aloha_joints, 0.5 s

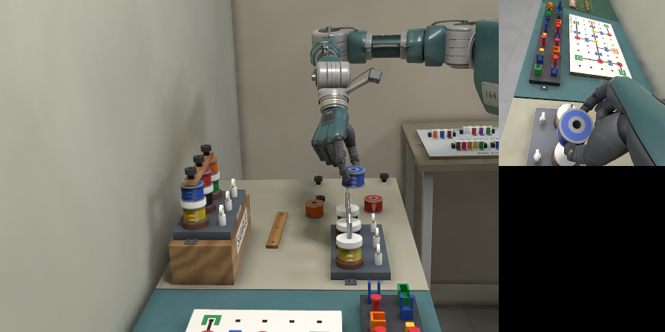R joints 91 46 -95 110 86 -44 34, 512 1 197, -19 27 -94, 80 60 1, 29, tips 15 16 124, 15 73 125, 7 45 63, -10 43 56, -22 42 51. Torso joints 699. Base. Camera 1220 1091 620, -38 -87 -30, -91 42 -6
[1.588, 0.811, -1.663, 1.912, 1.504, -0.769, 0.599, 0.30, 0.015, 0.016, 0.124, 0.015, 0.073, 0.125, 0.007, 0.045, 0.063, -0.010, 0.043, 0.056, -0.022, 0.042, 0.051, 0.699, 0.000, 0.000, 0.000]

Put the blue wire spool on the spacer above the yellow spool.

[1.557, 0.595, -1.687, 1.677, 1.531, -0.722, 0.535, 0.14, 0.016, 0.029, 0.122, 0.016, 0.060, 0.122, 0.007, 0.044, 0.063, -0.010, 0.043, 0.055, -0.021, 0.042, 0.051, 0.699, 0.000, 0.000, 0.000]
